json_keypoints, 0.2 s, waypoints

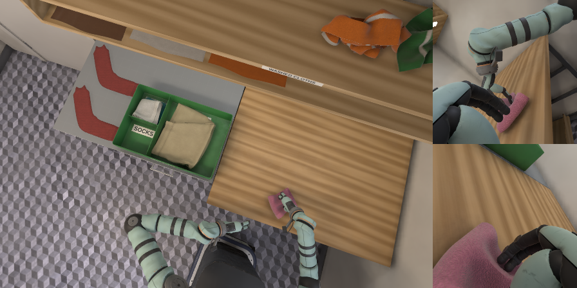R 551 -89 807, 0 0 -100, 75 66 0, 33, tips 12 16 104, 17 62 105, 4 62 105. L 380 73 877, 20 -32 -93, -50 78 -37, 52, tips 12 -7 105, 18 -72 105, 3 -72 105. Base. Camera 455 220 2073, 19 8 -98, 38 -93 0
{"right": {"points": [550.7, -88.4, 926.7, 531.0, -106.6, 806.8, 571.0, -71.4, 806.7], "thumb": [11.8, 16.4, 104.0], "index": [17.4, 62.3, 105.0], "middle": [3.6, 62.1, 104.7]}, "left": {"points": [356.0, 110.7, 988.3, 362.0, 101.0, 863.5, 398.4, 44.6, 890.6], "thumb": [12.3, -7.1, 104.9], "index": [17.6, -72.0, 105.3], "middle": [3.5, -72.2, 105.3]}, "base": [0.0, 0.0, 0.000]}

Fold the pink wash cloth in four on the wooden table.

{"right": {"points": [538.9, -83.0, 925.3, 516.8, -97.0, 805.4, 561.1, -70.5, 805.2], "thumb": [13.0, 16.3, 104.0], "index": [17.2, 61.4, 104.5], "middle": [3.6, 61.5, 104.7]}, "left": {"points": [356.5, 111.0, 988.3, 362.4, 101.4, 863.5, 398.3, 44.6, 890.6], "thumb": [12.3, -7.6, 104.8], "index": [17.8, -71.4, 105.3], "middle": [3.5, -71.6, 105.3]}, "base": [-0.7, 0.3, 0.000]}
